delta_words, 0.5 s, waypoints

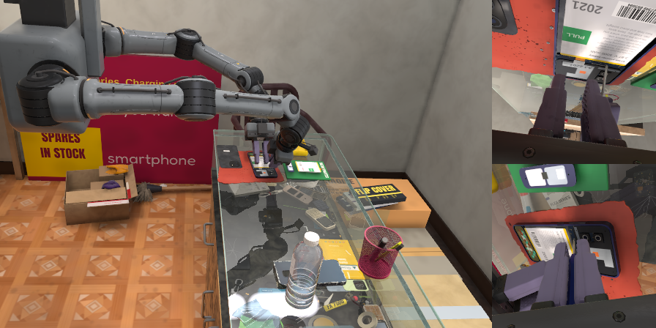R 157 714 1263, -17 84 52, 5 53 -85, 9. L 119 720 1282, 12 73 -67, 98 0 18, 20. Base. Camera 1723, 5 50 87, 100 -9 0

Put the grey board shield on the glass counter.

R down 4 away 4 tipaway 0 close 9 L down 19 near 1 tipaway 0 open 1 B500500500
